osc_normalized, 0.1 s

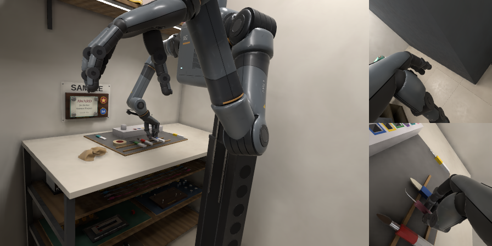R 93 -474 48, -9 17 -98, -90 -43 0, 7, tips 17 34 123, 24 58 125, 6 58 125, -13 42 57. L 421 358 384, 1 0 -100, -100 0 -1, 96, tips 17 13 122, 29 -106 123, 6 -107 125, -18 -107 121. Base. Camera 502 704 402, -46 -87 -20, -89 44 11

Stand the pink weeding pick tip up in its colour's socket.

[-0.042, -0.043, 0.055, 0.024, -0.039, -0.048, 1.00, 0.000, 0.000, 0.000, 0.000, 0.000, 0.000, 0.000, 0.000, 0.000, 0.000, 0.000, 0.000, 0.000, 0.000, 0.000, 0.000, 0.000, 0.000, -1.00, 0.000, 0.000, 0.000, 0.000, 0.000, 0.000, 0.000, 0.000, 0.000, 0.000, 0.000, 0.000, 0.000, 0.000, 0.000]
